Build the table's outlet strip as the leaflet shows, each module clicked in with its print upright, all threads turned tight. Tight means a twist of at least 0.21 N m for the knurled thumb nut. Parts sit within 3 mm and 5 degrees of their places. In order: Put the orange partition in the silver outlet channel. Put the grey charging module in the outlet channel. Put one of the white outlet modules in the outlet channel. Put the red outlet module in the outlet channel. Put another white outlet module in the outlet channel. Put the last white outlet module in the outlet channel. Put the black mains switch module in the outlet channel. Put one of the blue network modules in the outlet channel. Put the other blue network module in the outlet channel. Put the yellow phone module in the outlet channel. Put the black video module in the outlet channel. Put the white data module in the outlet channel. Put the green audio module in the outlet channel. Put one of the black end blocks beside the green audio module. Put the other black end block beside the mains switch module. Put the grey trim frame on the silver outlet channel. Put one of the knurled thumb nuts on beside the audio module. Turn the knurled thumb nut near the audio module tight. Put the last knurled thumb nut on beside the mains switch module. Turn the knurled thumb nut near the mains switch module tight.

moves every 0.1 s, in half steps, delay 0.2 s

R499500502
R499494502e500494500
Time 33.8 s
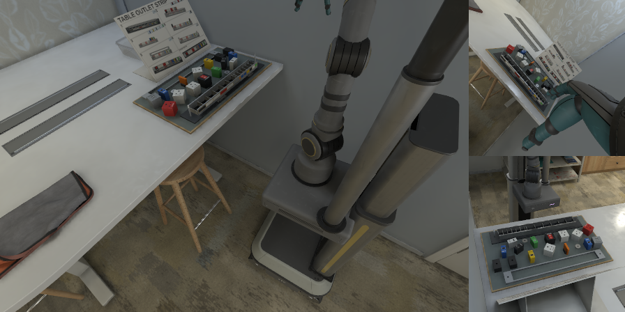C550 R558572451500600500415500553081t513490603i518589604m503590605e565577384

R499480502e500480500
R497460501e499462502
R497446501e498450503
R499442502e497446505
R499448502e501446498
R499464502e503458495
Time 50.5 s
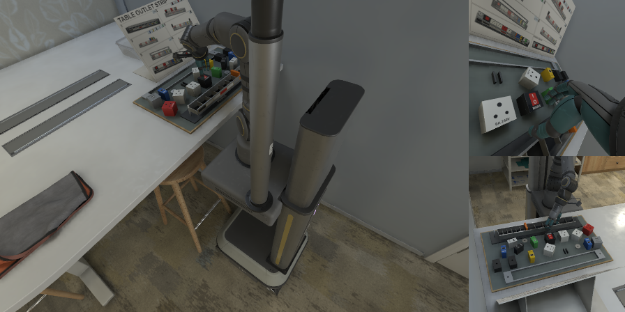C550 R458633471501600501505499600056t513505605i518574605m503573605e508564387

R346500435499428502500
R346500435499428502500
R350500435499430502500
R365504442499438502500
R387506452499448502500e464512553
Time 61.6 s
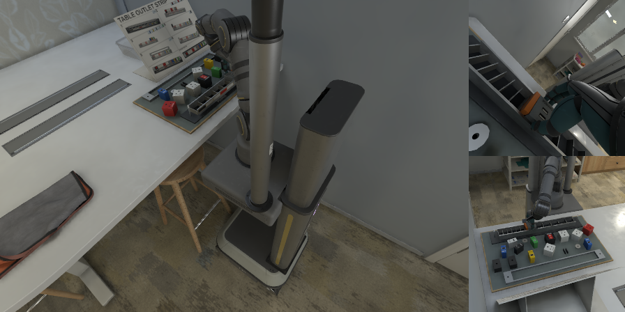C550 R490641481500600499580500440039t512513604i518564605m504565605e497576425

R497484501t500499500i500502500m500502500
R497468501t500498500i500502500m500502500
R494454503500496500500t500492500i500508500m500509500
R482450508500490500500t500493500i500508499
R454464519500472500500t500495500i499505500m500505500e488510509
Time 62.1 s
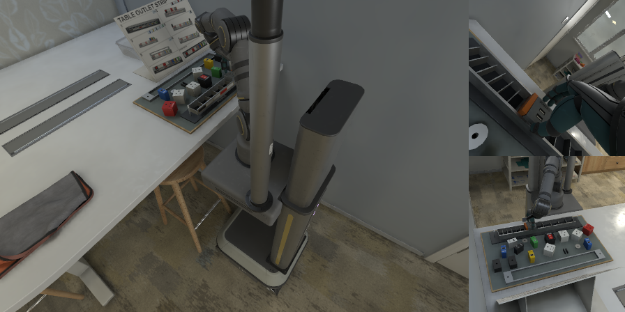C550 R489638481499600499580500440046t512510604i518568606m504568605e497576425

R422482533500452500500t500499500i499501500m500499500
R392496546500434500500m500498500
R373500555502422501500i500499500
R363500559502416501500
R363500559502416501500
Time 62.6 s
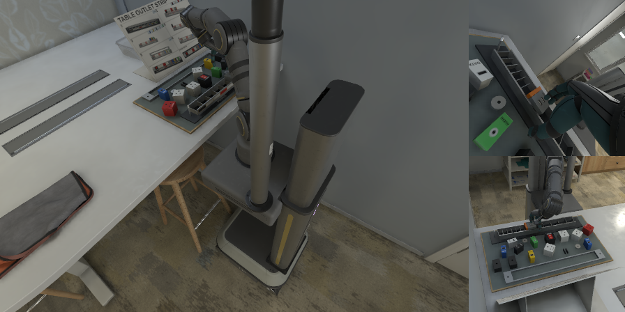C550 R476633487500600499594500465057t512504604i518574606m504574605e493579427

R380504550502426501500
R402508540502440501500
R438514526503460499500
R468516516503478499500
R489514507
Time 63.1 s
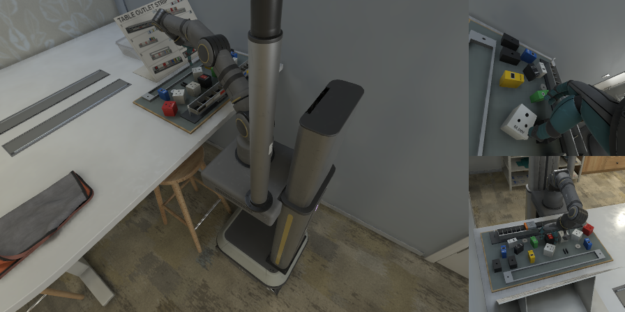C550 R451633497500600499599500517057t512504604i518574605m504574605e479591432

hold
R499502502t501501500
hold
hold
hold
hold
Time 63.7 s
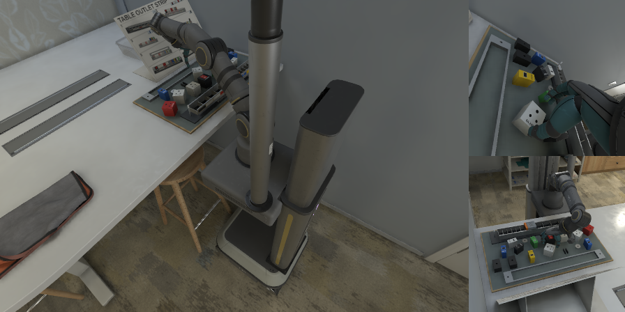C550 R449635498500600500597500523056t513505604i518574605m504574605e477593432

R500518500
R500534500
R500544500
R500538500
R500524500
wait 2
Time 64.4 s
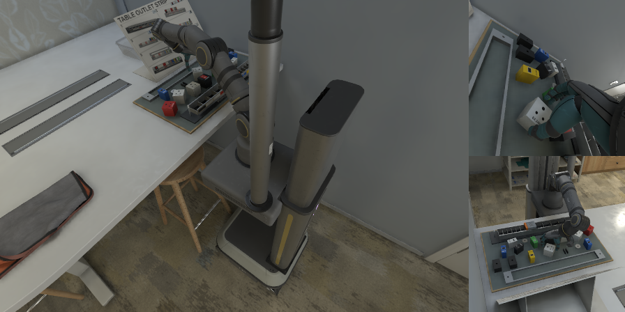C550 R448641498500600500597500523056t513505604i518574605m504574605e477593433

hold
Rt500503500i500498500m500497500
Rt500505500i500496500m500495500
Rt500505500i500496500
Rt500505500i500495500m500495500
Rt500505500i500495500m500495500
Ri500495500m500495500
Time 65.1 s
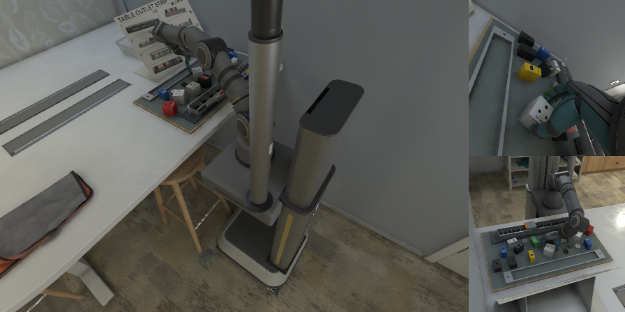C550 R448643498500600500597500523049t513509604i518571605m504570605e477593433

Rt499500500i500495500m499500500
Rt500503500i500498500m500499500
Rt500510499i500495499m500498499
Rt501517497i500492498m500495499
R502496501t501517497i500490498m500495499
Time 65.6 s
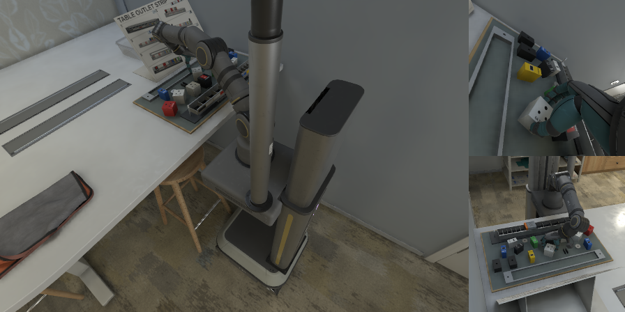C550 R448643498500600500597500523043t513511605i518566606m503567605e477593433

R502484501t501517497i499489498m500493499
R502464501
R500436500
R501416498500498500500
R507422495500486500500
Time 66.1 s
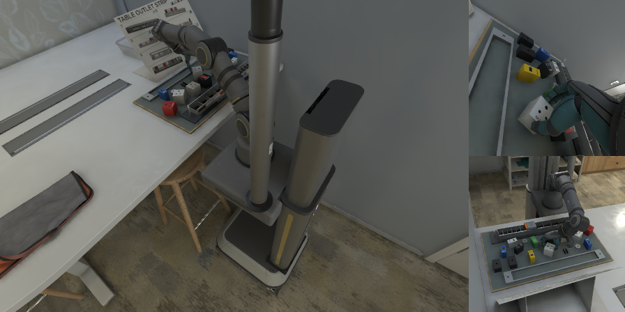C550 R449641499500600500597500523040t513513604i517566605m503566605e477593432

R516442489500472500500e536446475
R528468479500448500500e571406451
R539484469500428500500
R546494462500412500500
R550498458500406500500
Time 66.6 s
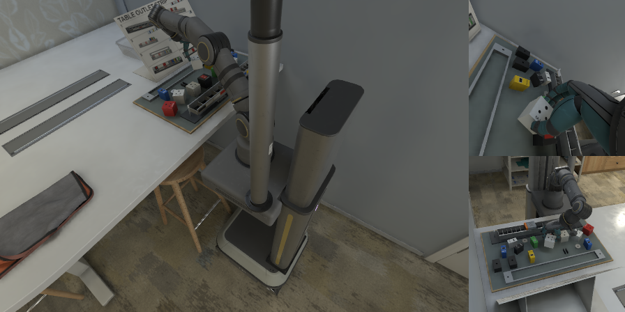C550 R450628497500600500593500536040t513513604i517566605m503566605e481586429

R550500458498404499500
R550502458498404499500
R549502459498404499500
R549500459499404502500
R548500461499404502500
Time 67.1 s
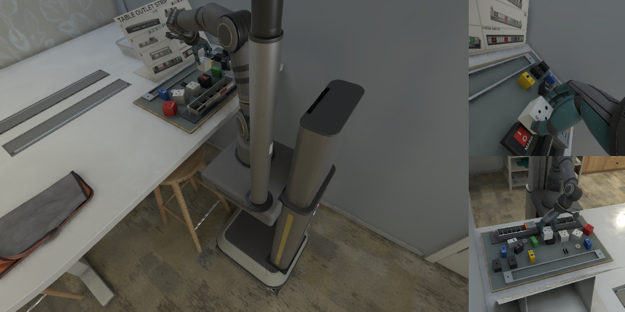C550 R460627489500600500551500586040t513513604i517566605m503566605e500567407

R550498462499404502500
R550498462500402500500
R549498464500402500500
R547498463500402500500
R546500465500404500500
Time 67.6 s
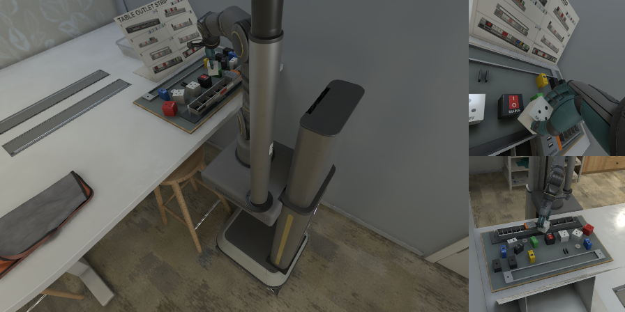C550 R471627480500600499485501599040t513513604i517565605m503566605e509564385

R540500468499412502500
R534502474499426502500
R522508483499450502500
R512514491498472499500
R503512495498488499500
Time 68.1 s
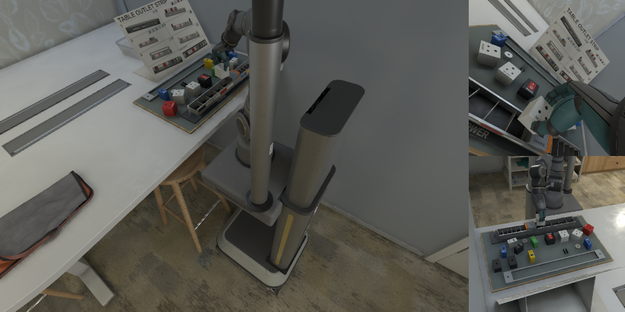C550 R480627473500600500428499570040t513513604i517565605m503566605e517564382

hold
R500502500
hold
hold
hold
hold
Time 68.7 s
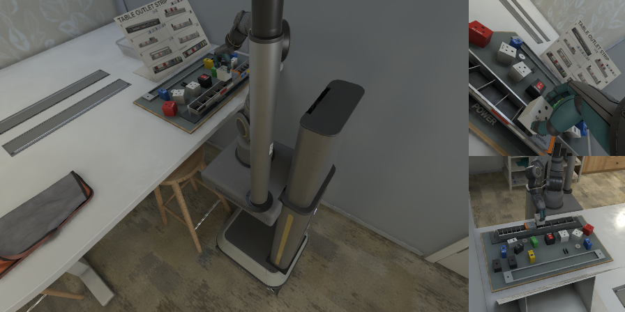C550 R482629471500600500420500560040t513513604i517566605m503566605e517564383

R499500502501500498500
R500502500504498498500
R500506500
R501510498
R500512500
R499512502
R499512502
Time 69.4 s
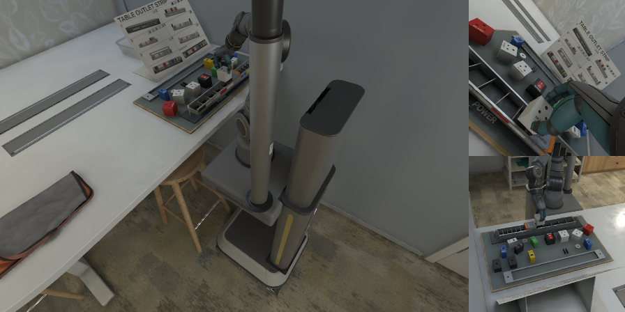C550 R482630471501600501420500559040t513513604i517565605m503566605e517564383

R499512502
R499512502
R499512502
R499512502
R499512502
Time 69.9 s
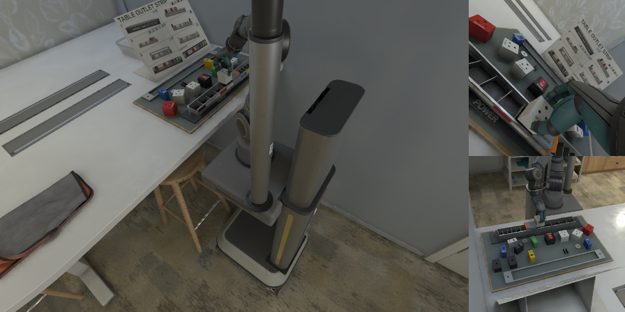C550 R482632471501600501420500559040t513513604i517565605m503566605e517564383

R499512502
R499514502
R500514500
R500514500
R500512500
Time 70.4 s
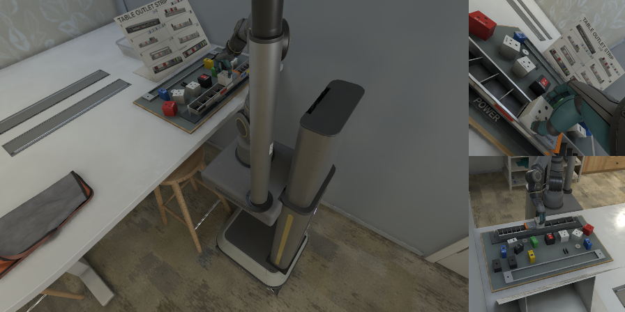C550 R482635471501600501419500559040t513513604i517566605m503566605e517564384

hold
hold
hold
R499512502t501521496i501486498m500492498
R499522502501500498500t502532490i500479495m500488496
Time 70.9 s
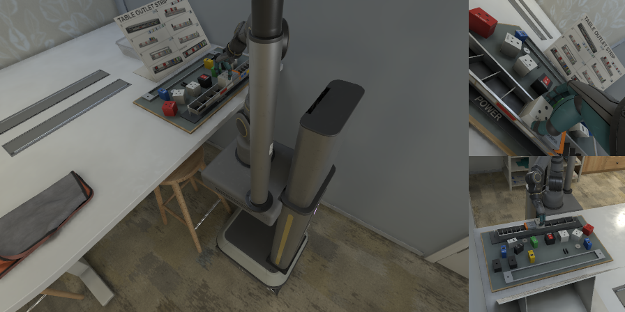C550 R482637471501600501419500559040t513513604i517566605m503566605e516564385

R500530500t503537487i500476494m500486496
R500532500i499476493
R499528502t503537487
R499522502
R499518502
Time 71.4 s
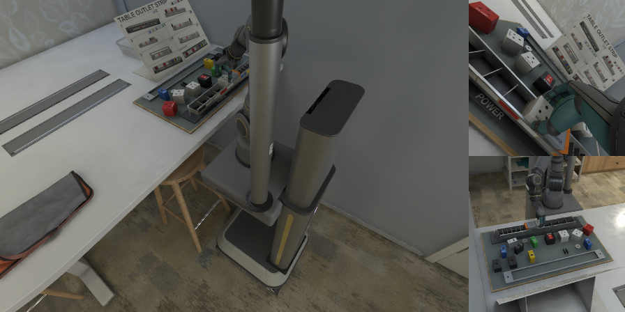C550 R482640471501600502420500559039t513514604i518565605m503565605e516564386

hold
hold
R499506502t502529492i499481496m501489498
R500502500t501510498i500493499m500496499
R499500502t500499500i500501500m500501500
R499496502t500499500i500501500
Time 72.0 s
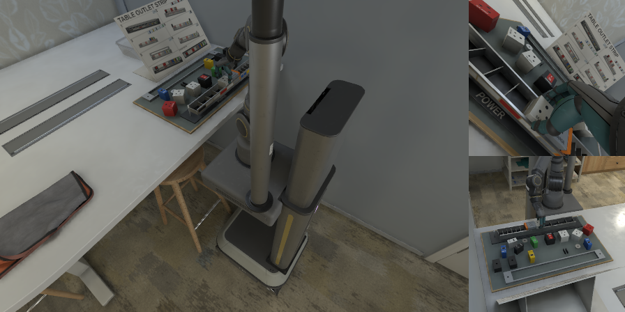C550 R482641471501600502420500559039t513514604i518565605m503565605e516564386

R499480502t500498500i500501500m500502500
R498464499t500498500i500502500m500502500
R490452494499496502500t500494500i500505500m500506500
R475454483497494501500t500492500i500508500m500507500
R444470465497484501500t500494500i500505500m500505500
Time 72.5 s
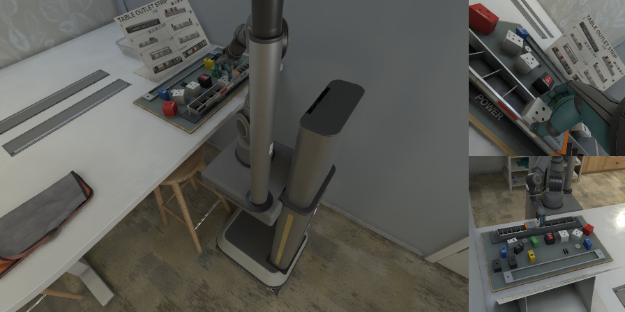C550 R482638471501600502419500559045t513510604i518568605m503568605e516564385

R411484443498478499500t500498500i500502500m501502500
R384496425500470500500
R370498414499466502500
R363500410499464502500
R361500409497464501500
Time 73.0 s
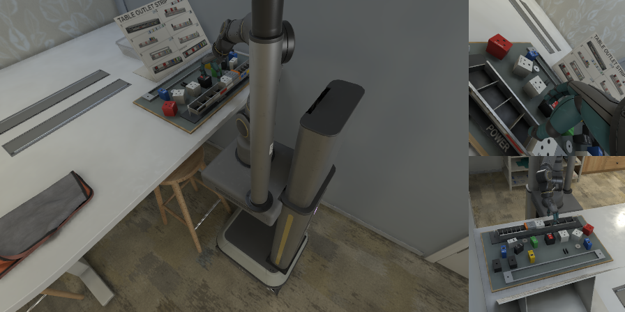C550 R467632461501600501412500548057t513505604i518574605m504574605e518565381

R359500408497464501500
R363500410497466501500
R376502418499468502500
R398506433498474503500
R431512455498482503500
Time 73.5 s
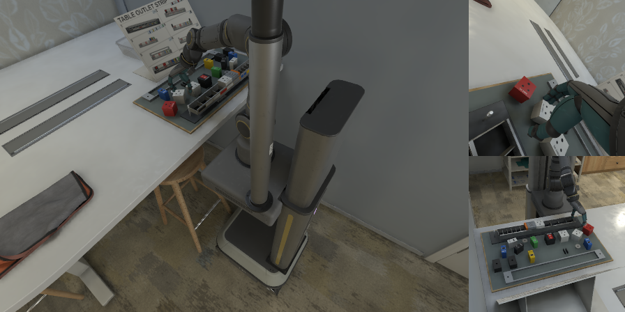C550 R438632442501600500403501524057t513505604i518574605m504574605e516564383

R463518476
R485514494499496502500
hold
hold
hold
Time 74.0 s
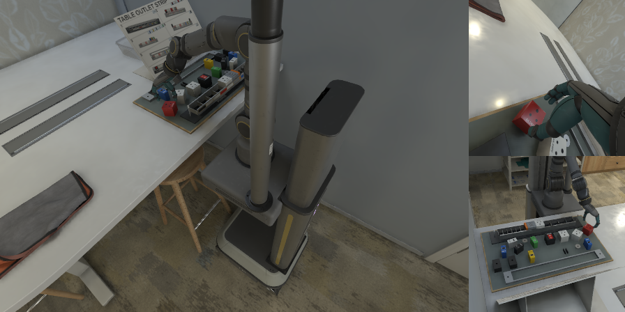C550 R427635434500600500401500514057t513505604i518574605m504574605e511564387

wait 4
R497518501
R496536502
R496546502
R499540502
R499524502
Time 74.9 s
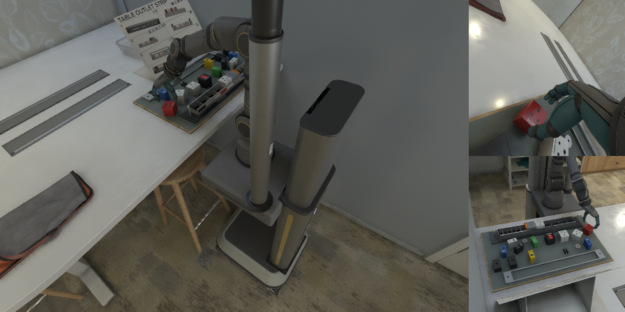C550 R426637434500600500401500514057t513505604i518574605m504574605e511564388

hold
hold
hold
hold
Rt500506500i500494500m500495500
